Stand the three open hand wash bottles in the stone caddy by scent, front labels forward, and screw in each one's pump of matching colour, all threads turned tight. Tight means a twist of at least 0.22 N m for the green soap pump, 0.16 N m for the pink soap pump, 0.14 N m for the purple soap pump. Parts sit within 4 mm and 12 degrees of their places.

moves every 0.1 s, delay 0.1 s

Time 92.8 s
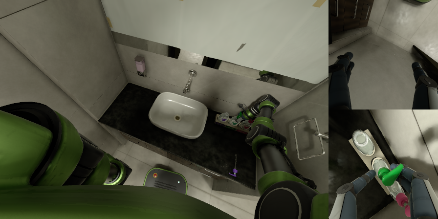C558 R641703357502596529576480562032t500475645i512524647m488524647e601621287 L361709294483598511495510401126t500575645i512426647m488426646e444656260

hold
R500498498500502500500t500504500i500496500m500496500
R501498497500505500500t500505500i500495500m500495500
R500498497500518500500i500495500m500495500
R499499498500532500500i500498500m500498500
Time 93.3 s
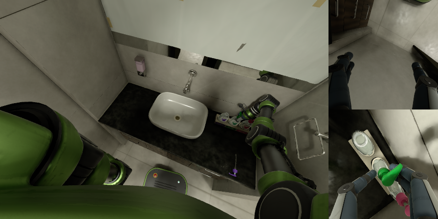C558 R642703357502596529577480561027t500477645i512521647m488521647e601622287 L361709294483598511495510401126t500575645i512426647m488426646e444656260

R498499499500545500500t500505498i500497499m500496499
R497499500500553500500t500507497i500496498m500495498
R497499501500560500500t500507497m500494497
R497499501501564500500t500504499i500497499m500496498
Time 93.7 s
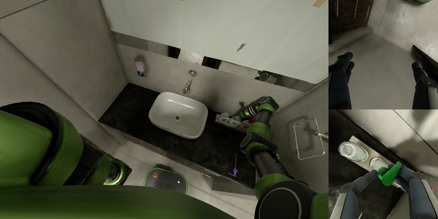C558 R642703357516596525596479519023t500479645i512519646m488520647e596631281 L361708294483598511495510401126t500575645i512426647m488426646e444656260

R498499502501567500500
R498499502501569500500
R499499502500569500500
R500499502500568500500
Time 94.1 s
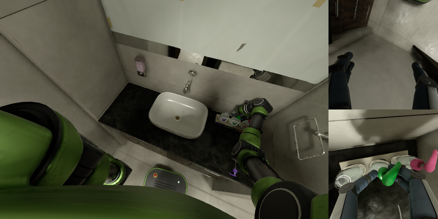C558 R642703358529596506581479445023t500479645i512519646m488520646e588638276 L361708294483598511495510401126t500575645i512426647m488426646e444657260

R500499502501565500500t500505499m500495499
R500499502501561499500t500506498i500496499m500494499
R501499501501555499500m500495499
R501499501501547499500t500504499i500497499m500496499
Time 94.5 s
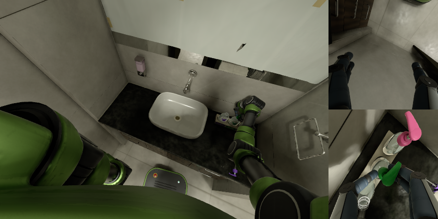C558 R642703358524596483517479404023t500479645i512519646m488520646e585638277 L361709294483598511495510401126t500575645i512426647m488426646e444656260

R500499500501530500500t500501500i500499500m500499500
R499499500500511500500t500499500i500501500m500501500
R498499498500487500500t500498500i500502500m500502500
R498499497500469500500t500497500i500504500m500503500
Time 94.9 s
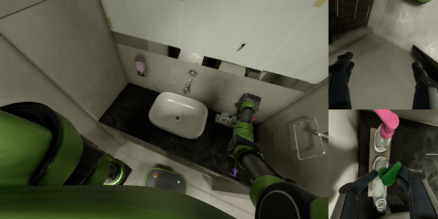C558 R642703358516596476476480405024t500479645i512519646m488521647e585636281 L361709294483598511495510401126t500575645i512426647m488426646e444656260

R498500496500455500500t500496500i500505500m500504500
R498499496500446500500t500495500i500505500m500504500
R499499497500440500500i500504500
R499499497501436500500
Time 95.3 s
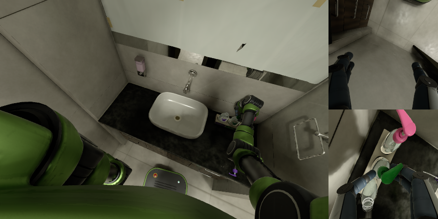C558 R642703358526595485521479405033t500474645i512524646m488525647e584639277 L361709294483598511495510401126t500575645i512426647m488426646e445657260

R500499497501433501500
R500500497500431501500
R501499497500431501500
R501499497500432501500
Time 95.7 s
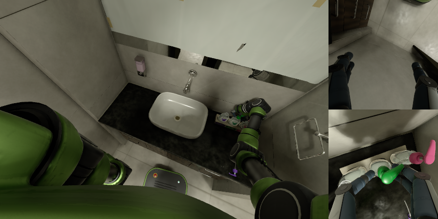C558 R641703357529595507583479449037t500472645i512527646m488526647e588638275 L361709294483598511495510401126t500575645i512426647m488426646e444657260

R501499497501435501500
R501498497500439501500t500503500i500496500m500495499
R501498497500445500500t500504500i500495500
R501498498500453500500m500495500
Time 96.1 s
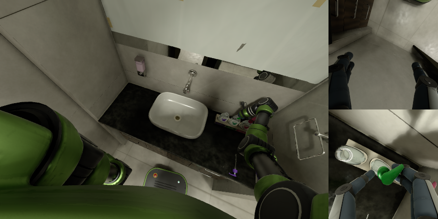C558 R642704357514595526595479524036t500473645i512526646m488526647e596630281 L361709294483598511495510401126t500575645i512426647m488426646e444657260

R500499498500470500500t500504500i500495500m500496500
R499498499500489500500t500504500i500495500m500496500
R498499499500513500500t500504500
R498499500500531500500t500501500i500499500m500499500
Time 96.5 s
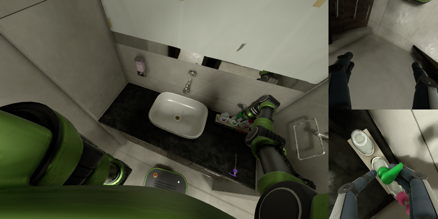C558 R642703356502596529577479560026t500478645i512521647m488520646e601623286 L361708294483598511495510401126t500575645i512426647m488426646e444656260

R498499500500546500500t500504499i500497499m500497499
R497499500500554500500t500507497i500495498m500494498
R497499501500560500500
R497499502500564500500t500508498i500494498m500493498
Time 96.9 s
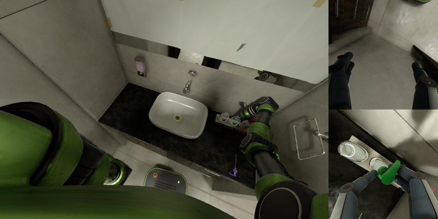C558 R642703357516596525596479519023t500479645i512519646m488519646e596631281 L361708294483598511495510401126t500575645i512426647m488426646e444656260

R498499502501567500500t500507498
R498499502501569500500i500494498
R499499501501569500500
R500499502501568500500
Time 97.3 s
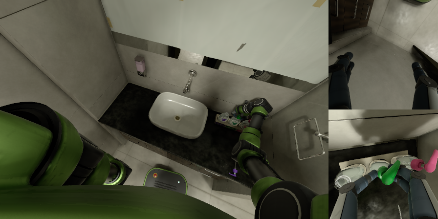C558 R642704358529596506581479445022t500480645i512519646m488518646e588638276 L361709294483598511495510401126t500575645i512426647m488426646e444657260

R500499502501565500500
R500499502501561499500
R501499502501555499500
R501499501501547499500t500505499i500495499m500495499
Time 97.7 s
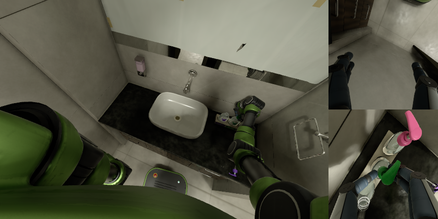C558 R642704358524596483517479404022t500480645i512519646m488518646e585638278 L361709294483598511495510401126t500575645i512426647m488426646e444657260

R500499500501530500500t500502500i500498500m500498500
R499499499500510500500t500499500i500501500m500501500
R498499498500487500500t500498500i500502500m500502500
R498499497500469500500t500497500i500504500m500503500
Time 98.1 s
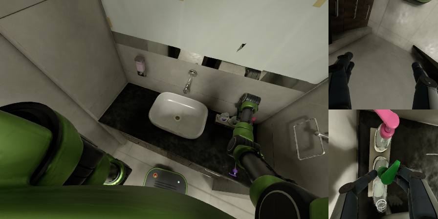C558 R642704358516596476476480405024t500479645i512520647m488519647e585636281 L361709294483598511495510401126t500575645i512426647m488426646e444656260

R498500497500455500500t500496500i500505500m500504500
R498499497500447500500t500495500i500505500m500506500
R499499497500440500500t500497500
R499499496500436501500t500498500i500502500
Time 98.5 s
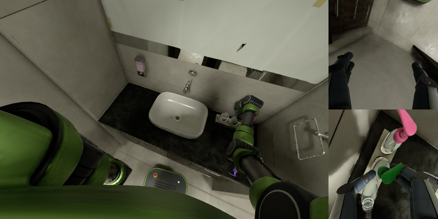C558 R642704358526595485521479405033t500474645i512525647m488523647e584639277 L361709294483598511495510401126t500575645i512426647m488426646e445657260

R500499496501432501500m500502500
R500500497501431501500
R501499497501431501500
R501499497500432500500
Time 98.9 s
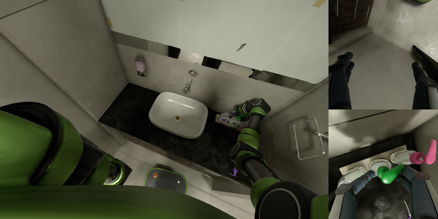C558 R641704357529595507583479449037t500472645i512527647m488527647e588639275 L361709294483598511495510401126t500575645i512426647m488426646e444657260

R501499497500435500500
R501499497500439501500t500503500i500497500m500497500
R502498498500445501500i500497499
R501498498500453501500i500498500
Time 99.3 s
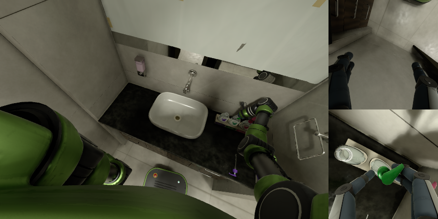C558 R642704357515595526595479524036t500473645i512526647m488527647e596631281 L361709294483598511495510401126t500575645i512426647m488426646e444657260

R500498498500469500500t500502500i500497500m500498500
Rt500500501i500499500m500499500
R499498499500495500500
Rt500499500i500501500
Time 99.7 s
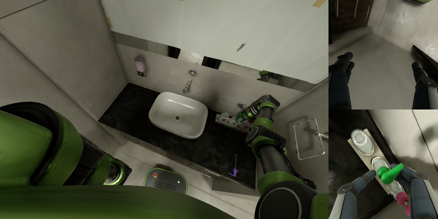C558 R642704357502595530576479561031t500476645i512523647m488524647e601622287 L361708294483598511495510401126t500575645i512426647m488426646e444656260

R499499499
hold
Rt500505500i500496500m500496500
R499500499500502500500i500495500m500495500
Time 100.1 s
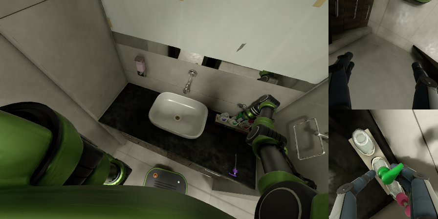C558 R642704357501595530576480562032t500475645i512524646m488524647e602621287 L361709294483598511495510401126t500575645i512426647m488426646e444657260

R499500499500503500500t500505500m500495500
R499500499500505500500t500501500i500495500m500499500
R498500499500510500500t500508497i500495498m500494498
R498500499500522500500t500517493i500489496m500487495
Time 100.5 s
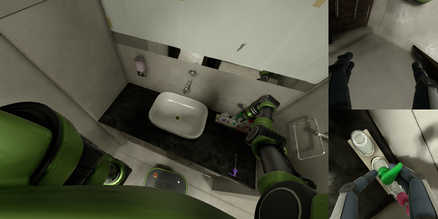C558 R642704357503596529578480559025t500478646i512520647m488521647e601622287 L361709294483598511495510401126t500575645i512426647m488426646e444656260

R498500499500536500500t500520491i500486494m500484494
R498499500500545500500t500516494i500488496m500486495
R497499500500547500500
R497499500500542500500t500517493i500487495m500484494
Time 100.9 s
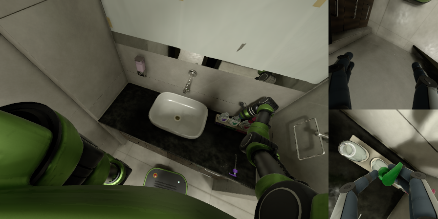C558 R641704357515596525595480522021t500481644i512519646m488520646e597629282 L361709294483598511495510401126t500575645i512426647m488426646e444656260

R498499500500535500500t500514495i500490497m500487496
R499499500501530500500
R499499500501527500500
R499499500501527500500
